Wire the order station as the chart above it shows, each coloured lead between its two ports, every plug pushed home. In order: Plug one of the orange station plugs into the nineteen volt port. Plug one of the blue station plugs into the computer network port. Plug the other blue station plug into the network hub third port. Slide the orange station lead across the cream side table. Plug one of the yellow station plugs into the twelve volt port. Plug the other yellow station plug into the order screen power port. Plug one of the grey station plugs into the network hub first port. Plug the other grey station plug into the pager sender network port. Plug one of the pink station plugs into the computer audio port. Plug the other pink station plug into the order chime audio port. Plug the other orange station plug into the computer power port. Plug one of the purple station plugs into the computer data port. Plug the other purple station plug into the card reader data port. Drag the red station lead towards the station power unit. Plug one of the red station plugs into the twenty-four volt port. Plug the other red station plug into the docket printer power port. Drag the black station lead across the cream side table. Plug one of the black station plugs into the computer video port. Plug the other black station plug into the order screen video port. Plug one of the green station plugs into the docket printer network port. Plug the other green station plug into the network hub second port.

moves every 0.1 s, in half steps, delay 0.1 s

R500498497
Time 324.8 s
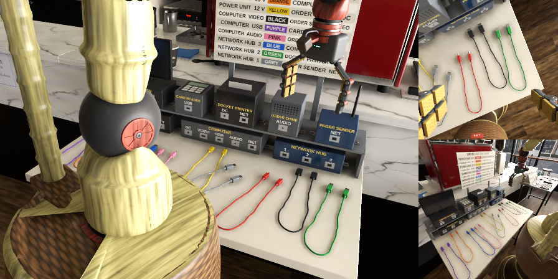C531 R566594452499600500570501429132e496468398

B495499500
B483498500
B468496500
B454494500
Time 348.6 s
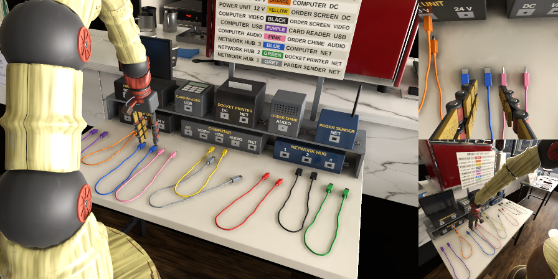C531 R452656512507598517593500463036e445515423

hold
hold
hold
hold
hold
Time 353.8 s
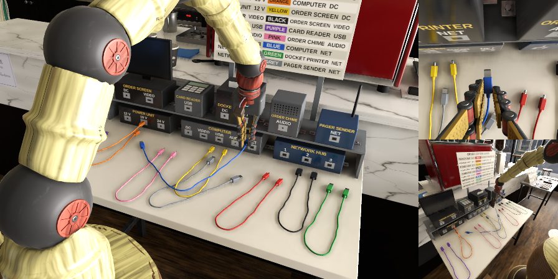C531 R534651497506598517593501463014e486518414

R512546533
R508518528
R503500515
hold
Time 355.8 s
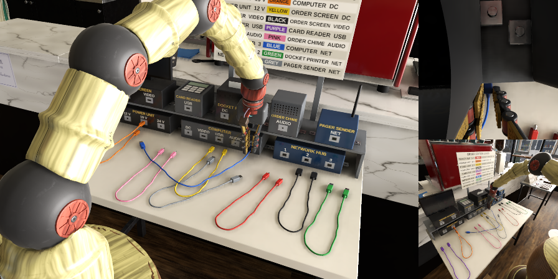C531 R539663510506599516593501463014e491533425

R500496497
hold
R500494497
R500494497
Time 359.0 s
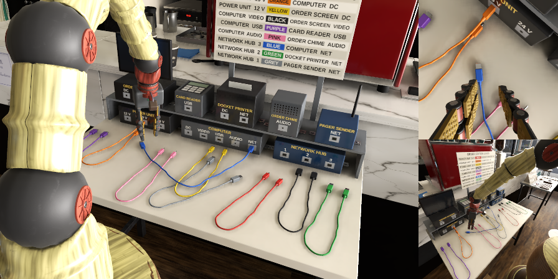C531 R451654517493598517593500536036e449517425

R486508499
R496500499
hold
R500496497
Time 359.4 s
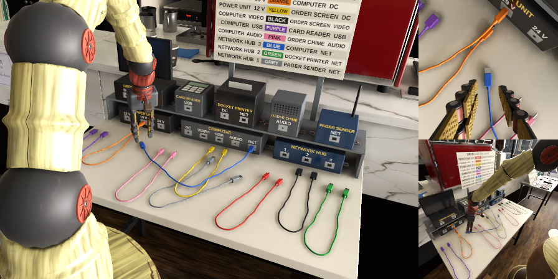C531 R446657518492598517592500540036e447518426

R500498497500500500485
R500512500
R497526503
R497540503
R497542503
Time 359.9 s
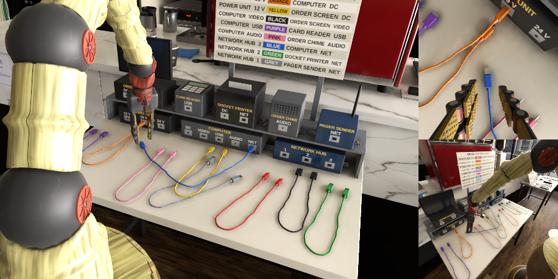C531 R446659518492598517592501540036e447521428

R498536499
R500520497
R501506496
hold
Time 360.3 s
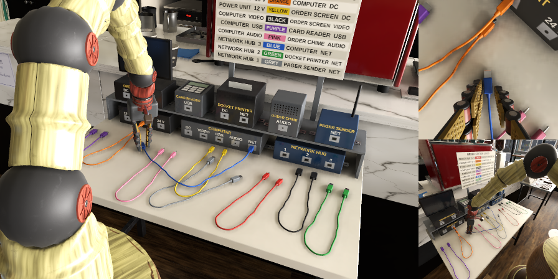C531 R445667519492598517592501540021e447525431

hold
R500496497500500500479
hold
hold
hold
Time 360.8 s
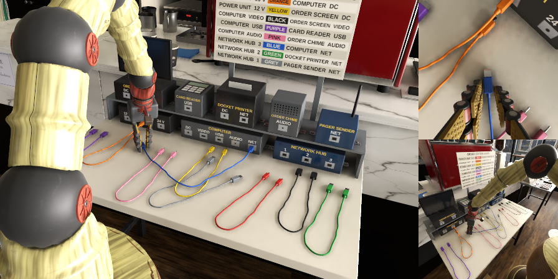C531 R445668519492598517592501540021e447525431

R501498498
hold
hold
hold
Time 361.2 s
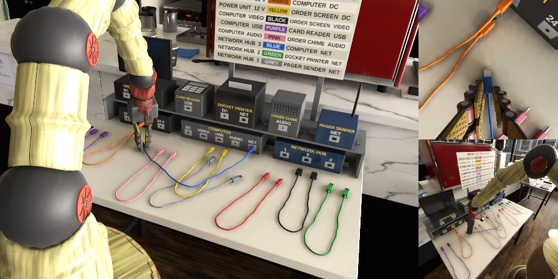C531 R445668519492598517592501540014e447526431

R500496497
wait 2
R500478497
R500454497
R500422500500502500500
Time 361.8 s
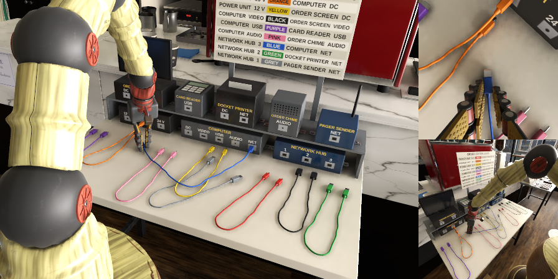C531 R445668519492598517592501540014e447525431

R500402497500506500500
R504388495500508500500
R511386493500508500500
R536396488500510500500
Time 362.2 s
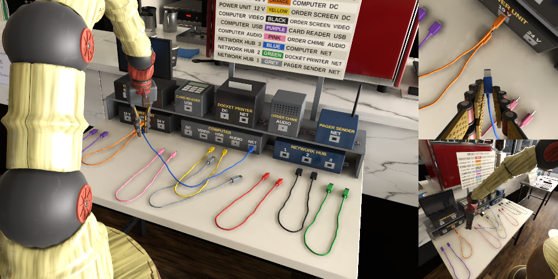C531 R446649518493598518593500537014e447515423

R562416478497512500500
R588448469497512500500
R603474466500512500500
R610494461500512500500
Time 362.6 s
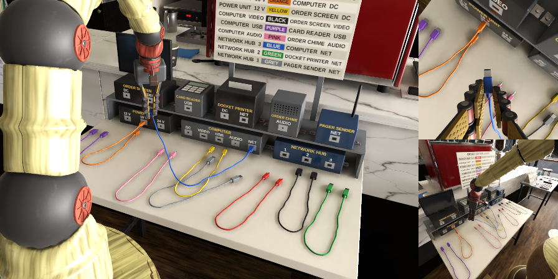C531 R457632515494598518596501530014e451506414

R610494461500514500500
R610494461498514499500
R610496461500514497500
R610496461500514497500
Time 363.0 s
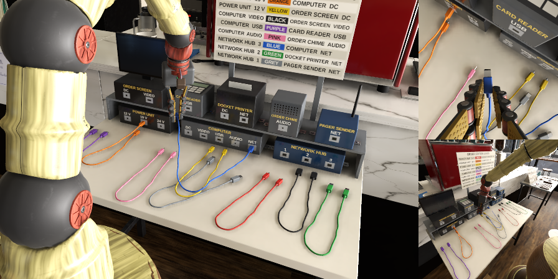C531 R479632508494598519598502521014e460504410

R610496461500516497500
R610496461498516499500
R610496461498516499500
R610496461500516500500
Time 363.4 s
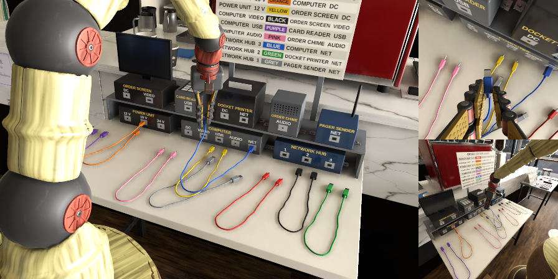C531 R502632500497598519599501510014e469504407

R609496463501516498500
R609496463500516497500
R609496463500516497500
R610496461500516497500
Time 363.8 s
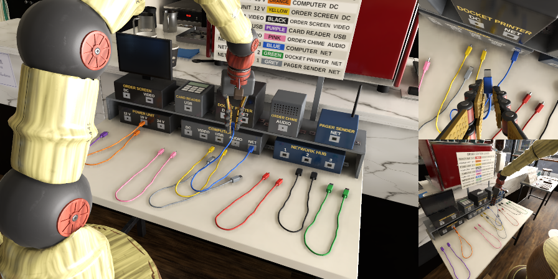C531 R521632494498598519600501501014e478506404

R610498461500516500500
R610498461500516500500
R611496462501516498500
R610496461500516497500
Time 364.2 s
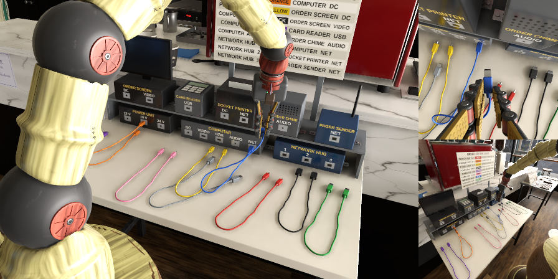C531 R547632485501598519599502488014e489509402

R608496460500516497500
R609496463500514497500
R609496463501512498500
R609502463500512500500
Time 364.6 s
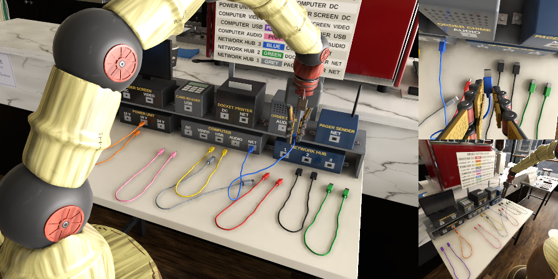C531 R569632478503598519597501478014e499514400

R605516464500512500500
R590544476500512497500
R569572489500512497500
R539594503500510497500
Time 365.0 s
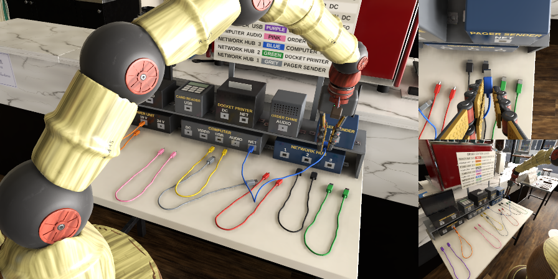C531 R590636472504598518595502470014e512523400

R520602517500508497500
R510594526501506496500
R510576535503504497500
R509542536
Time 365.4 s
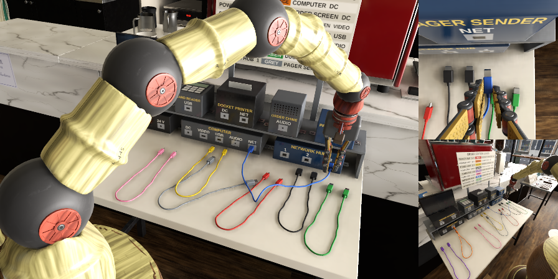C531 R597656474506598517593501464014e519538405

R507518529
R503500515
R497498503
hold
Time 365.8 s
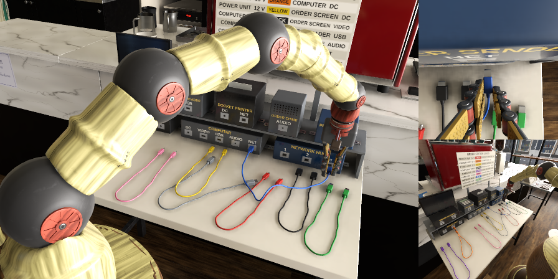C531 R599662480506598518593501463014e521545408

hold
hold
hold
R500496503
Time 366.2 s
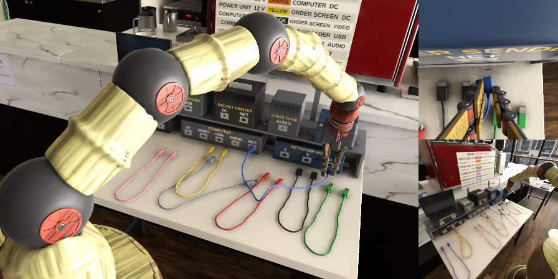C531 R599663480507598518593500463014e521545408

R502496507
R504496511
R505496512
R504496514
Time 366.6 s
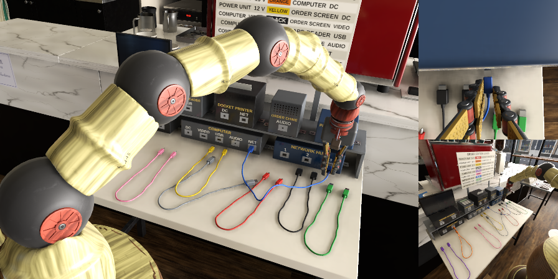C531 R600663482506598518593501463014e521547409

R506496515
R507496516
R507496516
R509496518
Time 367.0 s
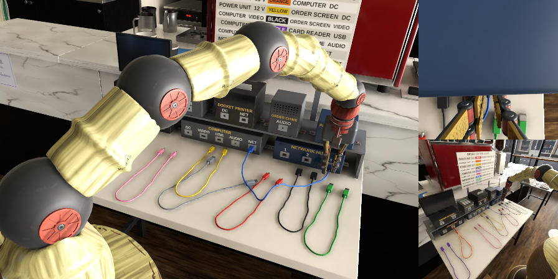C531 R600662484506598517593501463014e522550411

R507496516
hold
hold
R503496503
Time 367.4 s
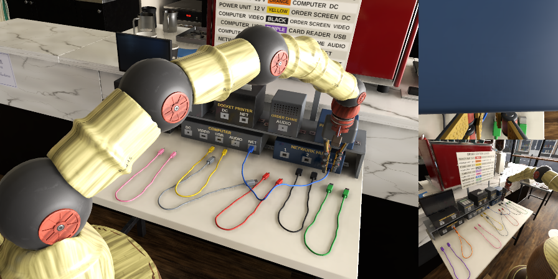C531 R601662485505598517593501463014e523552411

R500496497
R498496496
hold
hold
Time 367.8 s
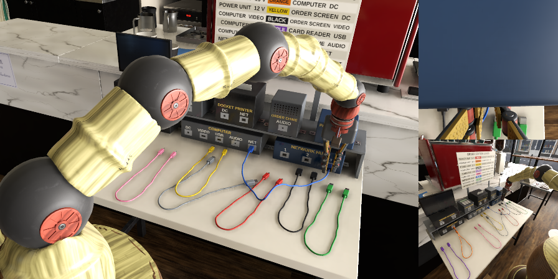C531 R601663485506598518593501463014e522550411

R500496497500502500511
hold
hold
hold
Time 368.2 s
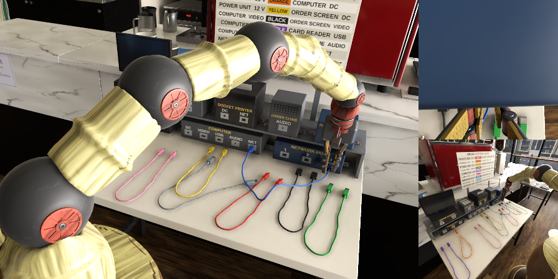C531 R601663485506598518593501463014e522550411

hold
hold
R497492497
R489478494
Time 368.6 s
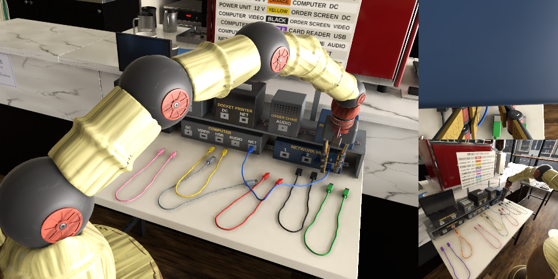C531 R601663485506598518593501463025e522550411

R478462492
R450456498500498500500
R420462506499498502505
R396476516497498500500
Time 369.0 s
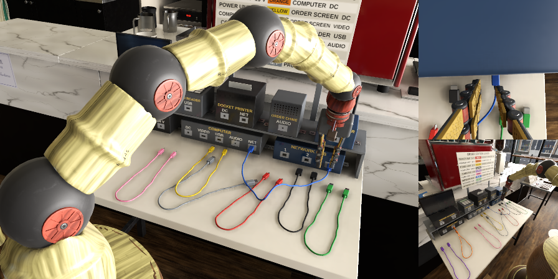C531 R594656484506598518593501463025e519543410

R388488522497498500500
R387496524496498502500
R387498524496498502500
R387496524496498502500
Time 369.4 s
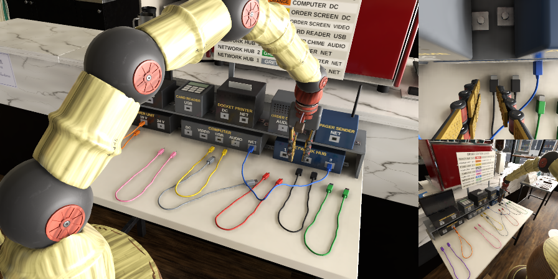C531 R572654489506599516593500464030e507531411

R386496522497496503500
R387494524497496503500
R388496522496498505500
R389498525495498503500
